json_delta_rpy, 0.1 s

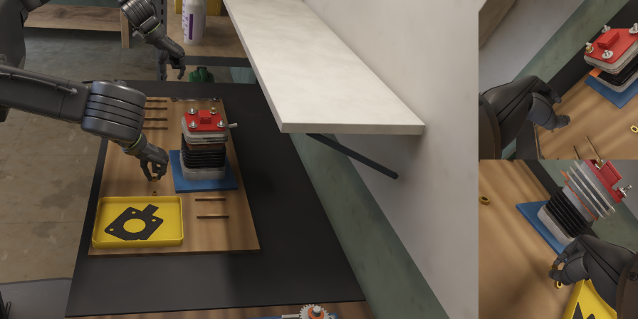R 435 -71 45, -1 0 -100, 98 18 -1, 2, tips 13 29 104, 13 50 105, 6 37 55, -8 33 50, -18 33 45. L 505 184 223, 0 0 -100, -99 14 0, 17, tips 12 -19 105, 13 -59 105, 5 -37 63, -8 -34 55, -17 -32 50. Base. Camera 370 -1063 751, 24 81 -54, 97 -22 10

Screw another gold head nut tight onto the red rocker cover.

{"right": {"position": {"x": -0.1, "y": -0.6, "z": -0.4}, "grip": 0.00, "middle": {"middle_x": 0.1, "middle_y": 1.0, "middle_z": -0.5}, "ring": {"ring_x": 0.0, "ring_y": 1.0, "ring_z": -0.6}}, "left": {"grip": 0.20}}
